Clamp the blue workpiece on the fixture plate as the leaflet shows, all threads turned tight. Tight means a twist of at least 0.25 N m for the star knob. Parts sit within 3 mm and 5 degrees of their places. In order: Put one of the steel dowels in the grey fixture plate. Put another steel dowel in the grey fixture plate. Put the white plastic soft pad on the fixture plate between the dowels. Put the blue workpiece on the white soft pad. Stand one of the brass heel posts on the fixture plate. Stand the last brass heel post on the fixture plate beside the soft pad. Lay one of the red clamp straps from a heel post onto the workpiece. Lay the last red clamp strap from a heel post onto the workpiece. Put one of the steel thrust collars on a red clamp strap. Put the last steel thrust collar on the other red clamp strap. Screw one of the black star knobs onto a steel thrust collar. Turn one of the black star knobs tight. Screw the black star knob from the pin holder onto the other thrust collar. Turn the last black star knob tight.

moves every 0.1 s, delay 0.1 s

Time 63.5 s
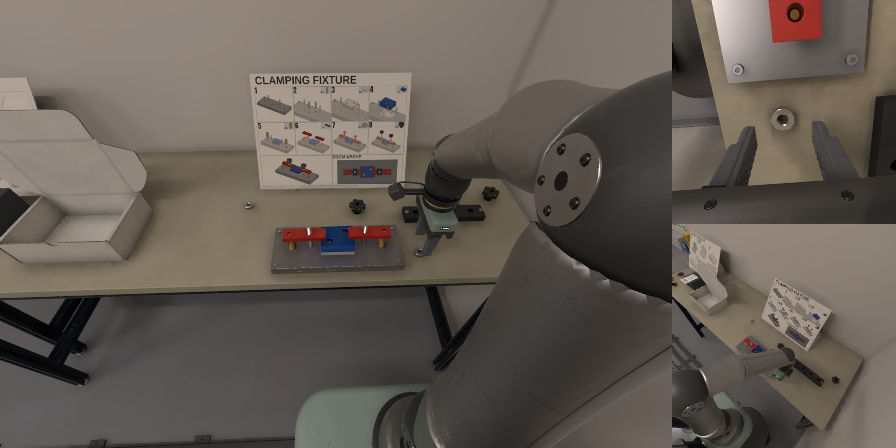C548 R548626346500600500496500600049e535518271

R500500500
hold
R500500500501500500494
R500503500
R500507499500500500494
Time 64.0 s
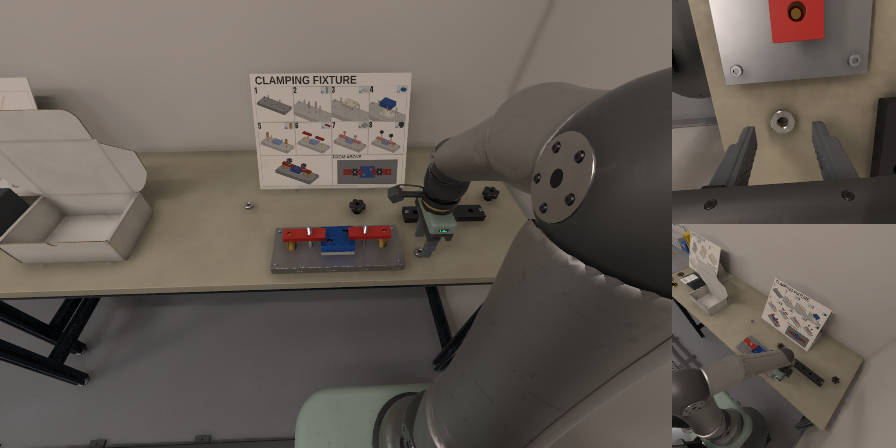C548 R548627346500600500496500600042e535518271

R500512499
R500515499
R500514500
R500509500
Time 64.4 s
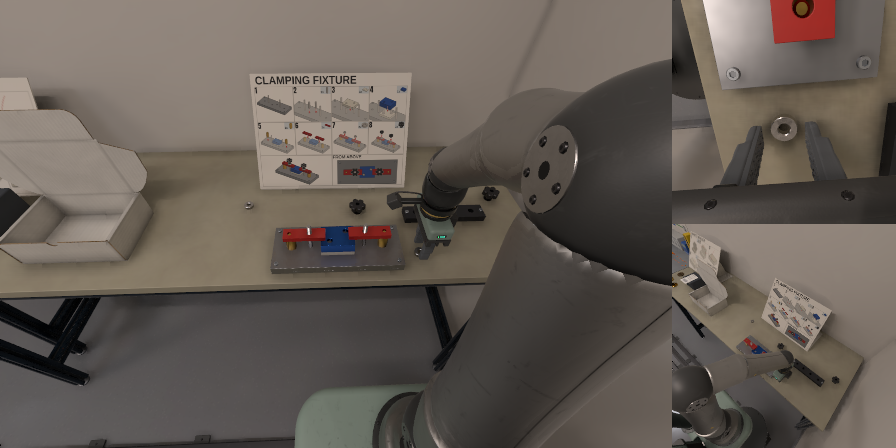C548 R548632346500600500496500600036e535519274

R500504499
hold
hold
R500500501500500500478
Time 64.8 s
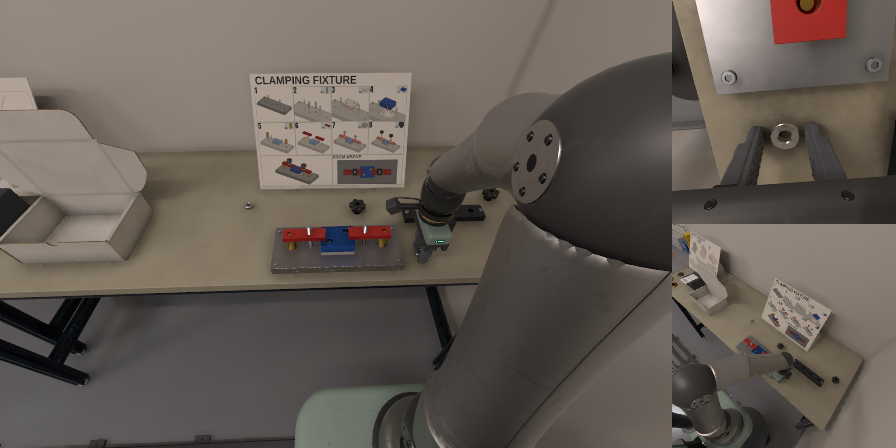C548 R548634346500600500496500600036e535519276

hold
hold
hold
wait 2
R500491499
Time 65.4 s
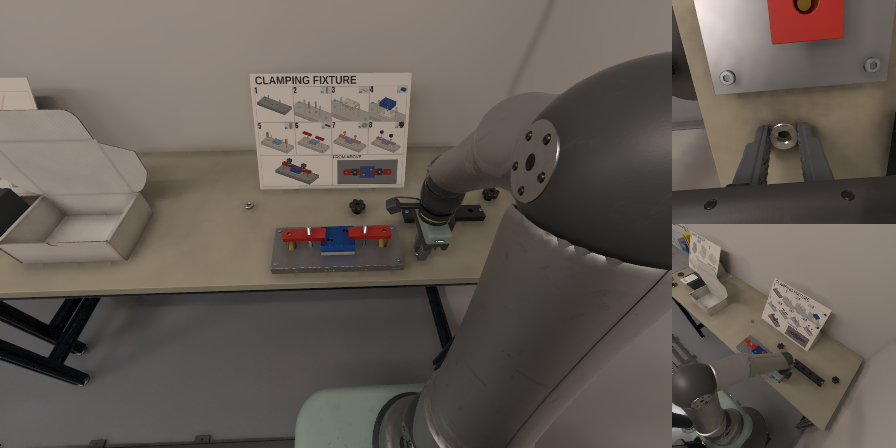C548 R548634346500600500496500600024e535519276

R498481500
R492468500
R484459502
R472459502
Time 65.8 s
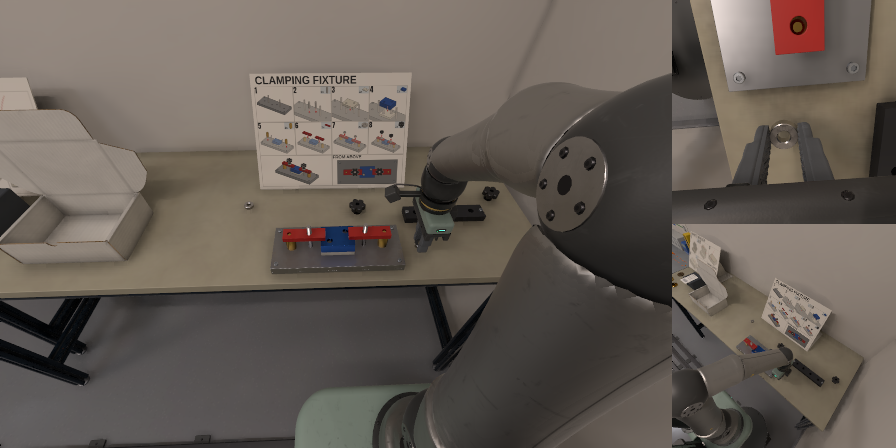C548 R545623346500600501496499600024e535518270

R460465503
R453472504
R452478504
R456485504
